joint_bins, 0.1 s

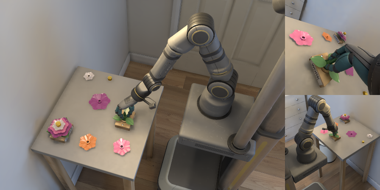R joints 5 21 14 137 141 21 -160, 427 130 49, 6 12 -99, 87 49 11, 15, tips 12 25 105, 18 52 106, 4 52 105. Torso joints 525. Base. Camera 164 755 1131, 17 -57 -81, -96 -29 0

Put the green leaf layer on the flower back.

132 120 132 127 115 121 145 57 128 127 128 128 129 128 128 129 128 128 128 128 128
